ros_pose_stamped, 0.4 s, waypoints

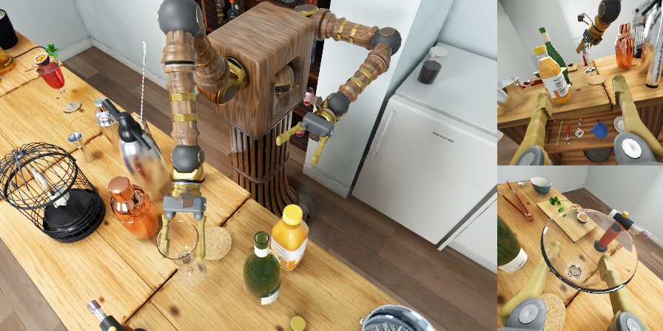R 353 -677 1166, 51 -68 -53, -80 -60 1, 67. L 374 -276 1161, 2 -100 -6, -100 -2 0, 100. Camera 665 -781 1828, -42 45 -79, 76 65 -4
right_pose: {position: {x: 0.3528, y: -0.6773, z: 1.1656}, orientation: {x: 0.784, y: -0.387, z: 0.433, w: 0.220}}
right_gripper: {position: 0.0666}
left_pose: {position: {x: 0.3735, y: -0.2763, z: 1.1614}, orientation: {x: 0.521, y: -0.509, z: 0.491, w: 0.479}}
left_gripper: {position: 0.1000}

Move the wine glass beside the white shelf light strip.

right_pose: {position: {x: 0.3502, y: -0.6116, z: 1.2065}, orientation: {x: 0.849, y: -0.190, z: 0.482, w: 0.106}}
right_gripper: {position: 0.0609}
left_pose: {position: {x: 0.3733, y: -0.2761, z: 1.1612}, orientation: {x: 0.521, y: -0.509, z: 0.491, w: 0.478}}
